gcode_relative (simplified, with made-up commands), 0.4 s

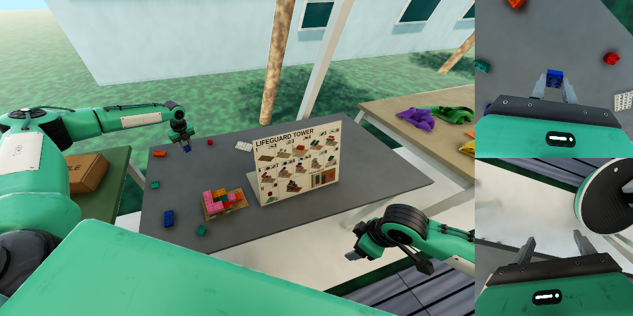R 361 -325 79, 0 -1 -100, -84 54 -1, 80. L 625 423 105, 1 0 -100, 80 -59 1, 30. Base. Head 15 48. Camera 130 20 669, 65 17 -74, 26 -97 0

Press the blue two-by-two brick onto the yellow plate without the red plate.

T2 G91 G1 X-49.1 Y-59.3 Z14.3 A0.2 B0.1 C-27.5 S0.0
